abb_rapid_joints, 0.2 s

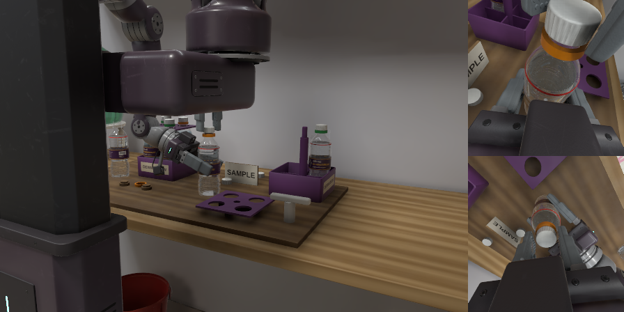R joints -37 30 23 103 -1 23 158, 370 35 198, 0 0 -100, -86 51 0, 37. L joints 8 58 48 83 -86 -65 -10, 371 25 92, 12 -90 -42, -99 -13 1, 59. Torso joints 810. Base. Camera -447 -482 315, 86 47 -20, 48 -88 0
T_ROB_R: MoveAbsJ [-37.2,30.1,22.8,103.5,-0.7,23.0,158.3], vmax, fine, tool0;
T_ROB_R: g_MoveTo 37.5;
T_ROB_L: MoveAbsJ [7.6,57.8,47.6,83.1,-85.9,-65.3,-9.9], vmax, fine, tool0;
T_ROB_L: g_MoveTo 59.3;
Set_torso [810.2];
Set_base [0.0,0.0,0.0];

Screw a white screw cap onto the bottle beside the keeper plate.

T_ROB_R: MoveAbsJ [-37.5,30.4,23.1,103.1,-1.1,22.9,138.2], vmax, fine, tool0;
T_ROB_L: MoveAbsJ [7.7,57.8,47.5,83.1,-85.9,-65.4,-9.9], vmax, fine, tool0;
T_ROB_L: g_MoveTo 56.6;
Set_base [0.0,-0.2,0.0];
